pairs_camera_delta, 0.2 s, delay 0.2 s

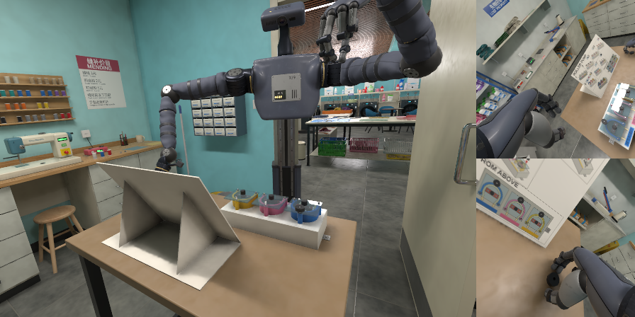R -353 198 949, 7 97 24, -61 23 -76, 38, tips 15 20 124, 24 73 125, 7 73 125, -10 40 66, -22 39 59. L 221 -230 492, 7 97 25, 87 -18 47, 25, tips 15 -27 124, 24 -67 125, 6 -66 125, -10 -40 66, -21 -39 59. Base. Camera 415, -7 -97 -25

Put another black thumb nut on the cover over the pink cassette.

R: position x=+0 y=+1 z=+1 grip=-9 thumb thumb_x=+0 thumb_y=+4 thumb_z=+0 index index_x=+0 index_y=-4 index_z=+0 middle middle_x=+0 middle_y=-5 middle_z=+0 ring ring_x=+0 ring_y=+0 ring_z=+0 little little_x=+0 little_y=+0 little_z=+0 | L: position x=+0 y=+0 z=+0 thumb thumb_x=+0 thumb_y=+0 thumb_z=+0 index index_x=+0 index_y=+0 index_z=+0 middle middle_x=+0 middle_y=+0 middle_z=+0 ring ring_x=+0 ring_y=+0 ring_z=-1 little little_x=+0 little_y=+0 little_z=+0 | base forward=+0 left=+0 turn_left=+0.0
